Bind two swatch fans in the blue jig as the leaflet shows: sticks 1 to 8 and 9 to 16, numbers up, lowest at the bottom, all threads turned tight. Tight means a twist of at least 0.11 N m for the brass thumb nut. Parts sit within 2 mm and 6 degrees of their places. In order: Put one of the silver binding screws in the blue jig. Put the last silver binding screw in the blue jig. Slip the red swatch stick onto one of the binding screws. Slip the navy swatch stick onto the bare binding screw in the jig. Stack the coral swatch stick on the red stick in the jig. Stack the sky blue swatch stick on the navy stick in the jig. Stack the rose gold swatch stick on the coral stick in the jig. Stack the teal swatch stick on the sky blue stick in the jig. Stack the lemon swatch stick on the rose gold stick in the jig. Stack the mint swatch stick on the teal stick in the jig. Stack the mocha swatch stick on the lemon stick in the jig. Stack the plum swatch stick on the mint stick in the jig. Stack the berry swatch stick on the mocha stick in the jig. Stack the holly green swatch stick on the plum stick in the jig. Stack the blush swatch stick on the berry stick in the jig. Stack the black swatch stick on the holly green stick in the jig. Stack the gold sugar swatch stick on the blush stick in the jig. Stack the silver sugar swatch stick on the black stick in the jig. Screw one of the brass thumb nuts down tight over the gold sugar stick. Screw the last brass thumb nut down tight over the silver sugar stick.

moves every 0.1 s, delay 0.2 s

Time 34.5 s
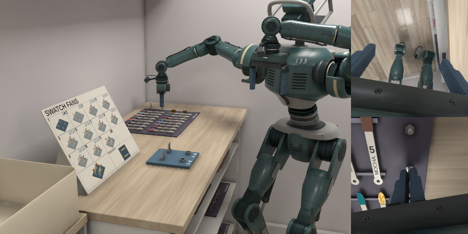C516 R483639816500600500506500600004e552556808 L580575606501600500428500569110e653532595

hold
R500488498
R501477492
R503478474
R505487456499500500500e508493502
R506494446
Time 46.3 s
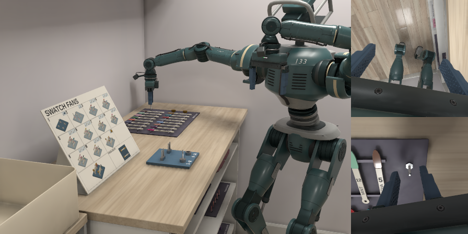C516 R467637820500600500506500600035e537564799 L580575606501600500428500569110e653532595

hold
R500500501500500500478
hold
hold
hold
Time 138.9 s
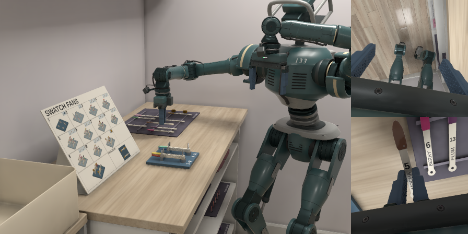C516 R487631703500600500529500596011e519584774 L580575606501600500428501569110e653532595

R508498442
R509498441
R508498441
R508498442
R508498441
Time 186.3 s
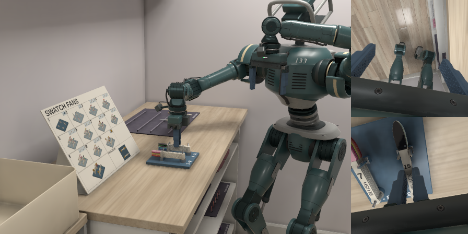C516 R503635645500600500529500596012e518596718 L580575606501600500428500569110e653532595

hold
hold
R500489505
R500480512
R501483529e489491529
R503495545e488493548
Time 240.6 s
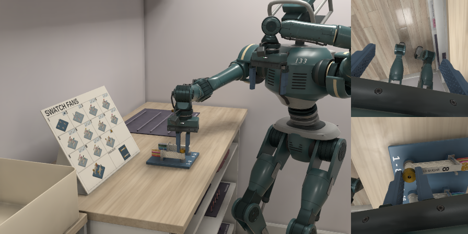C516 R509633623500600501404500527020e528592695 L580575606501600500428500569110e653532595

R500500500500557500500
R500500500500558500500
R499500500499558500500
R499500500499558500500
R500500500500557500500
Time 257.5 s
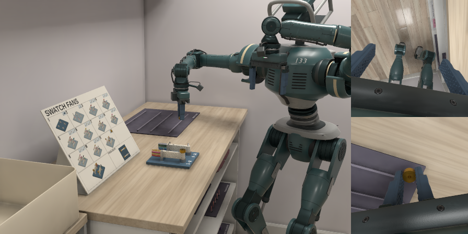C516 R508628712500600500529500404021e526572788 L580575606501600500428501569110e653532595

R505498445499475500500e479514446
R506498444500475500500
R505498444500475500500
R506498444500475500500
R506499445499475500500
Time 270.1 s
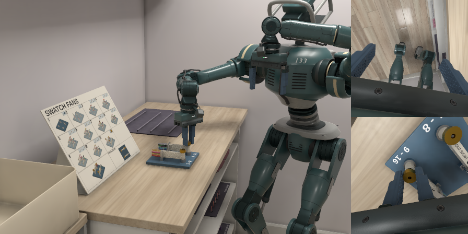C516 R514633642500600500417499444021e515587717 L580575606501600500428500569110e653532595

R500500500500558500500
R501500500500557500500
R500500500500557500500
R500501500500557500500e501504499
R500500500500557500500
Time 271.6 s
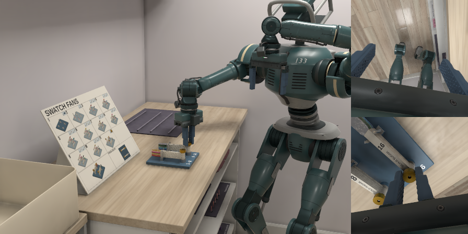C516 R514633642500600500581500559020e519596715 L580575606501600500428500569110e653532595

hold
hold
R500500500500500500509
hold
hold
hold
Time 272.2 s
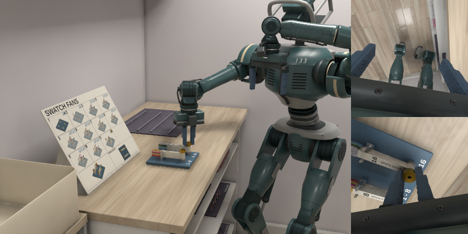C516 R514633642500600500595500532020e520598715 L580575606501600500428500569110e653532595

R500500500500487500500
R500500500500465500500
R500500500500449500500
R500500500500444500500e495490503
R500500500500443500500
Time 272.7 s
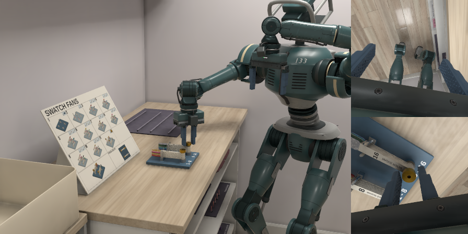C516 R514633642500600500585500552029e519597715 L580575606501600500428500569110e653532595

R499500501500443500500
R500500500500443500500
R500500500500443500500
R500500500500443500500e497491501
R500500500500442500500
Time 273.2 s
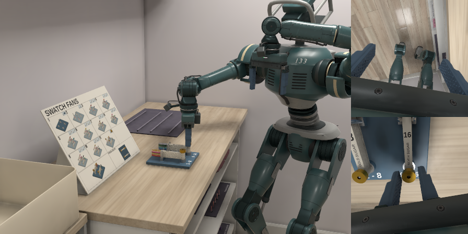C516 R514633642500600500500500600029e517593716 L580575606501600500428500569110e653532595

R500500500500442500500
R500501501500442500500
R500500500500443500500
R500500500500443500500
R500500500500443500500e498493499
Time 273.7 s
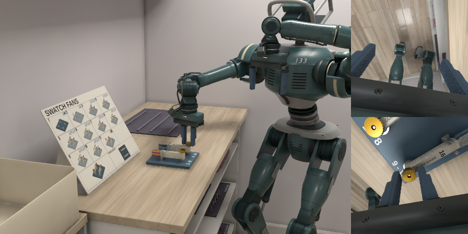C516 R514633642500600500414500551029e516590717 L580575606501600500428500569110e653531595

R500500500500442500500
R500499500500443500500
R500500500500443500500
R500500500500442500500
R500500500500442500500e498492501
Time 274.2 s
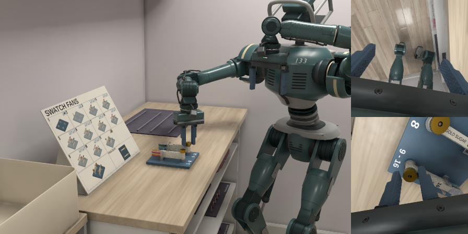C516 R514633642500600500412500452029e515587717 L580575606501600500428500569110e653532595

R499500500500443500500
R499500500500443500500
R500500500500443500500
R500500500499443500500
R500500500499442500500
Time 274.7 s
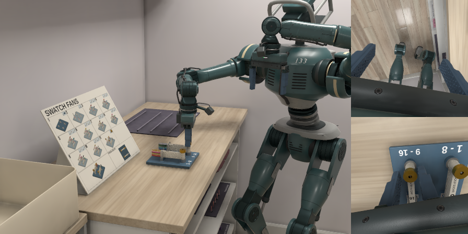C516 R514633642500600501496501400029e515584717 L580575606501600500428500569110e653532595

R500500500500442500500
R500500500500443500500e499494500
R500500500500443500500
R500500500500455500500
R500500500500476500500
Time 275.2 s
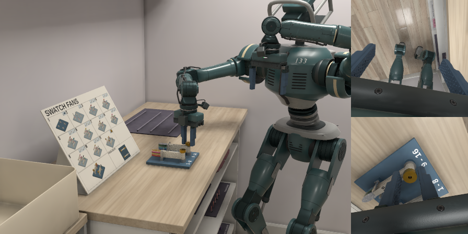C516 R514633642500600500584500446029e514583717 L580575606501600500428500569110e653532595

hold
hold
R500500500500500500489
hold
hold
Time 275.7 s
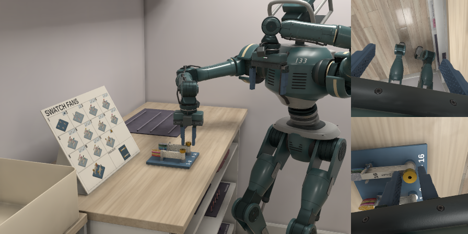C516 R514633642500600500599500484029e514582717 L580575606501600500428500569110e653532595

hold
R500500500500513500500
R500500500500535500500
R500500500500551500500
R500500500500557500500e500501501
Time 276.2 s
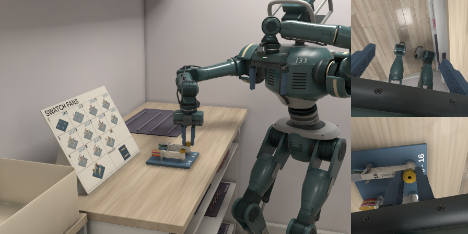C516 R514633642500600500598500478021e514582717 L580575606501600500428500569110e653532595

R500500500500557500500
R500500500500557501500
R500500500500557501500
R500500501500558500500
R500500501500557500500e500501501
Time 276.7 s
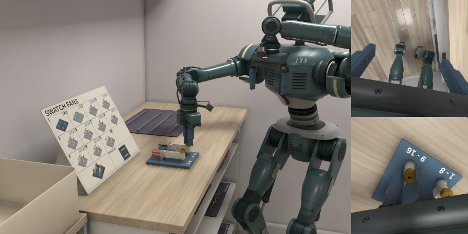C516 R514633642500600500536500407021e514584717 L580575606501600500428500569110e653532595

R500500501501557500500
R500500501501558500500
R500500501500558499500
R500500500500558500500
R500500500500558500500
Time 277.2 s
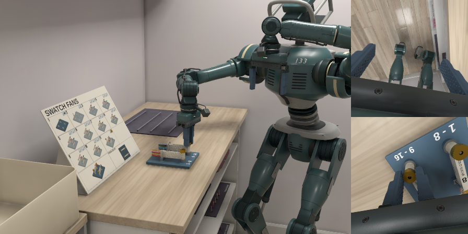C516 R514633642500600500439500421021e515585717 L580575605501600500428500569110e653532595

R500501500500557500500e501503499
R500501500500558500500
R500500500500557499500
R500500500500558500500
R500500500500558500500
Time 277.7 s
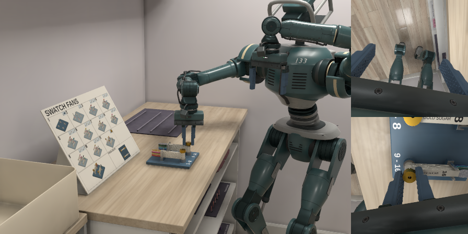C516 R514633642500600500401500513021e516588717 L580575606501600500428500569110e653532595

R500500500500558500500e501504500
R499500500500557500500
R499500500500557500500
R500501500500558500500
R500501500500558500500
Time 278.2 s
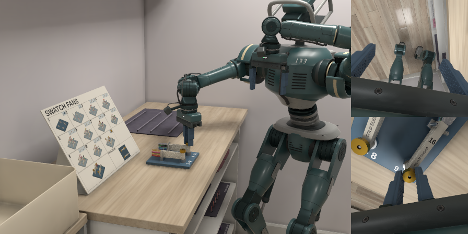C516 R514633642500600500460500592020e517591716 L580575606501600500428500569110e653532595

R500500500500557501500e502505499
R500500500500558500500
R500500500500557500500
R500500500500558500500
R500500500500545500500
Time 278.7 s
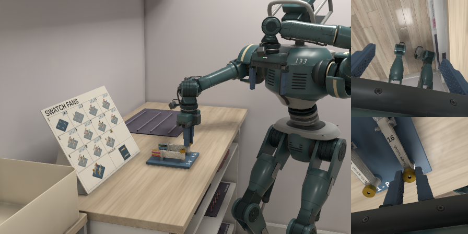C516 R514633642500600500558500581020e518595716 L580575606501600500428500569110e653532595

R500500500500524500500
hold
hold
hold
R500500500500499500509
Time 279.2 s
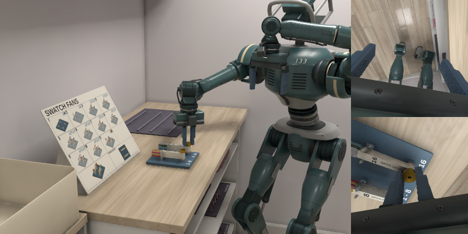C516 R514633642500600500595500531020e520598715 L580575606501600500428500569110e653532595

hold
hold
hold
R500500500500488500500
R500500500500466500500e496491502
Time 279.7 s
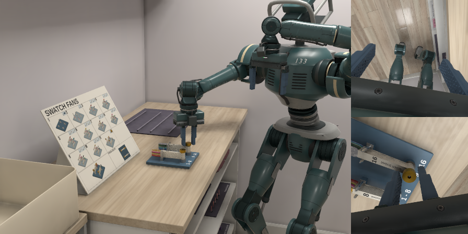C516 R514633642500600500595500532029e520598715 L580575606501600500428500569110e653532595

R500500500500449500500
R500500500500443500500
R500501501500443500500
R500500500500443500500
R500500500500443500500
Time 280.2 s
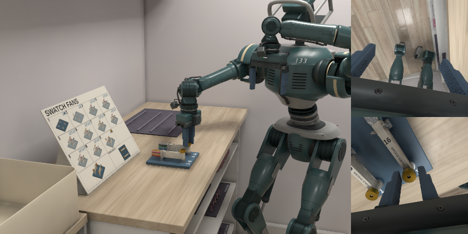C516 R514633642500600500549500587029e518595716 L580575606501600500428500569110e653532595

R500499500500443500500e496490502
R500500500500442500500
R500500500500443500500
R500501500500443500500
R500500500500443500500
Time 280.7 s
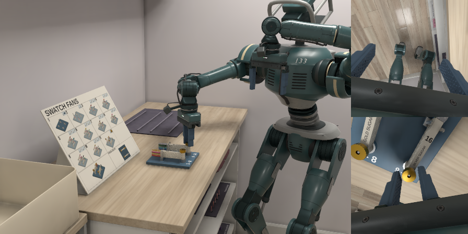C516 R514633642500600500450500587029e516591716 L580575606501600500428500569110e653532595

R500499500500442500500
R500500500500443500500
R500500500500443500500e498492501
R500500500500442500500
R500500500500442500500
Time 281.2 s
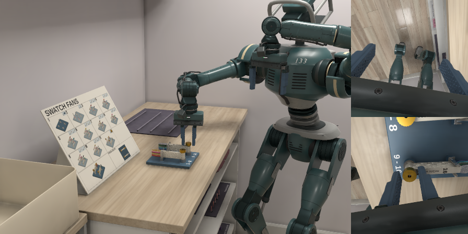C516 R514633642500600500400500502029e516589717 L580575606501600500428500569110e653532595

R500501501500443500500
R499500500500443500500
R500499500500442501500
R500500500500443501500e498493501
R500500500500443500500
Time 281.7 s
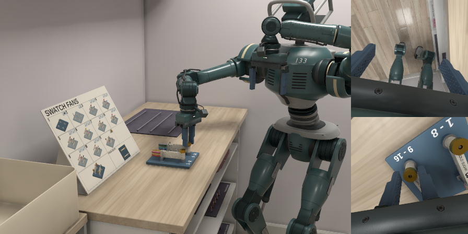C516 R514633642500600500448500415029e515586717 L580575606501600500428500569110e653531595

R500500500500443500500
R500499500500443500500
R500500500500443500500
R500500500500442500500
R500501500500442500500e499495501
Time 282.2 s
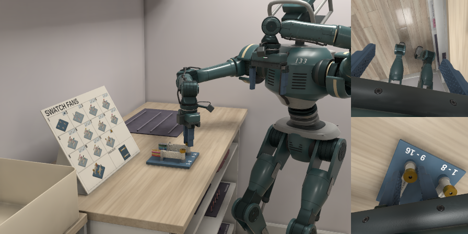C516 R514633642500600500546500411029e514584717 L580575606501600500428500569110e653532595

R500500500500442500500
R500499500500455500500
R500500500500477500500
hold
hold
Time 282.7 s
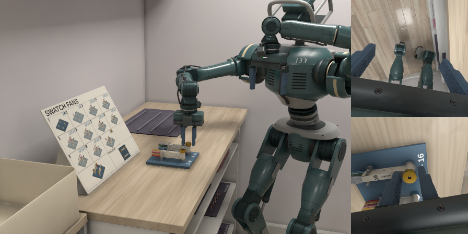C516 R514633642500600500598500482029e514582717 L580575606501600500428500569110e653532595

R500500500500500500489
hold
hold
hold
R500500500500513500500
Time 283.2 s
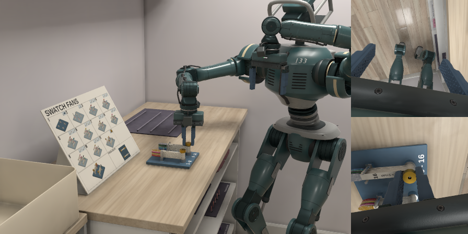C516 R514633642500600500599500484022e514582717 L580575606501600500428500569110e653532595

R500500500500534500500
R500500500500551500500
R500500500500557500500e500500500
R499500500500557500500
R499500500500558500500
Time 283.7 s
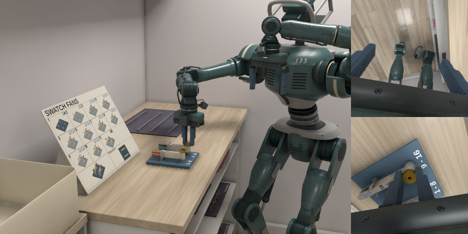C516 R514633642500600500578500437021e514583717 L580575606501600500428500569110e653532595

R499500500500558500500
R500500501500558500500
R500500501501558500500
R500500501501557500500e501502498
R500500501501557500500
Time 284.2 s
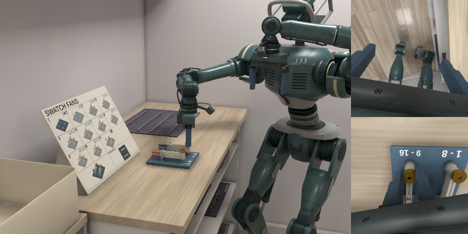C516 R514633642500600499485499401021e515585717 L580575605501600500428500569110e653532595

R500500501500558500500
R500500500500558500500
R500500500500557500500e501503499
R500500500500557500500
R500500500500557500500
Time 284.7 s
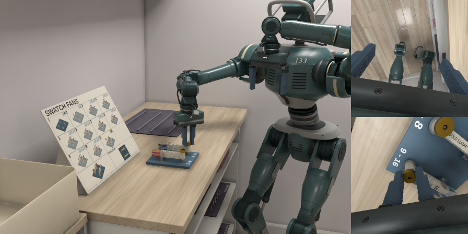C516 R514633642500600500407500462021e515587717 L580575606501600500428500569110e653531595

R500500500500557500500
R500500500500558500500e501504499
R500500500500558500500
R500500500500557500500
R500500500500557500500
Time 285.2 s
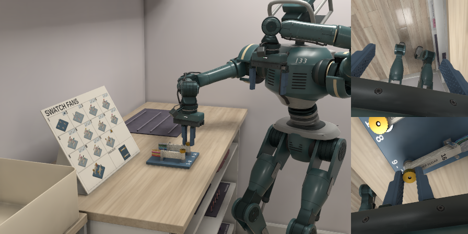C516 R514633642500600500420500560021e516589717 L580575606501600500428500569110e653532595

R500500500500558500500e502505500
R500501500500557500500
R500501500500558500500
R500501500500557500500
R500500500500557500500e502505499
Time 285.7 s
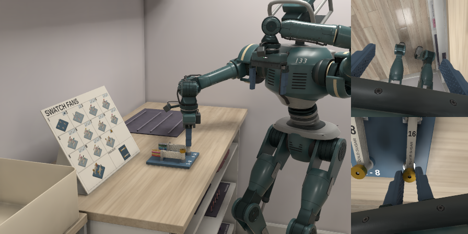C516 R514633642500600500511500599020e517592716 L580575606501600500428500569110e653531595

R500500500500557500500
R500500500500558500500
R500500500500546500500
R500500500500523500500
R500500500500506500500
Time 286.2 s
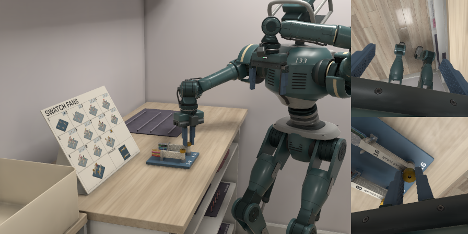C516 R514633642500600500586500551020e519596715 L580575606501600500428500569110e653532595

hold
hold
R500500500500500500509
hold
hold
hold
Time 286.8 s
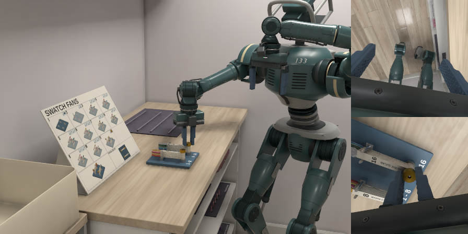C516 R514633642500600500595500532024e519597715 L580575606501600500428500569110e653532595

R500500500500488500500
R500500500500467500500
R500500500500452501500
R500500501500447500500e495490503
R500500501500447500500
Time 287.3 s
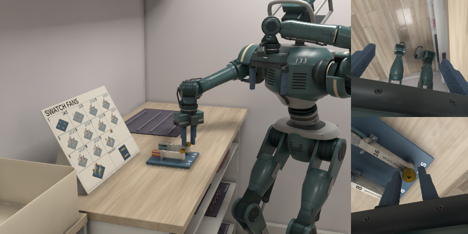C516 R514633642500600500581500559029e519597715 L580575606501600500428500569110e653532595

R499500500500446500500
R500500499500446500500
R500499500500446500500
R500500500500446500500
R500500500500446500500e497491501
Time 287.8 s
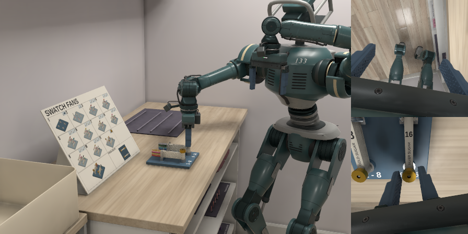C516 R514633642500600500498500600029e517593716 L580575606501600500428500569110e653532595

R500500500500446500500
R500499501500446500500
R500500500500446500500
R500500500500446500500
R500500500500446500500
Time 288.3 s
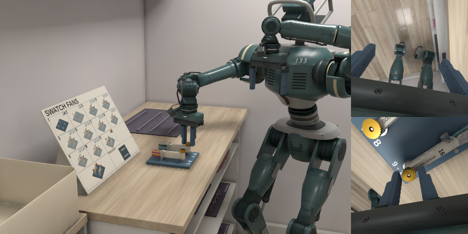C516 R514633642500600500416500555029e516589717 L580575606501600500428500569110e653532595

R500500500500446500500
R500500500500447501500e498492500
R500499500500447501500
R500499500500446500500
R500500500500446500500
